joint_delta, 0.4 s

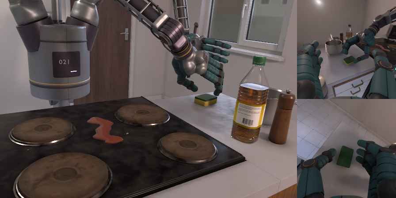R joints -25 87 -4 44 41 51 -35, 762 470 69, -12 71 -69, 85 44 31, 80, tips 0 -55 232, 37 53 234, 0 53 234, -37 53 234. L joints 68 43 5 109 89 74 -79, 623 568 201, 93 -36 -7, -36 -93 3, 202, tips 0 120 232, 37 -117 234, 0 -117 234, -37 -117 234. Torso joints 237. Camera 1601 -364 371, -80 51 -31, 52 85 6

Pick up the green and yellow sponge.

R503518500475498505504501t500500500i500500500m500500500r500500500
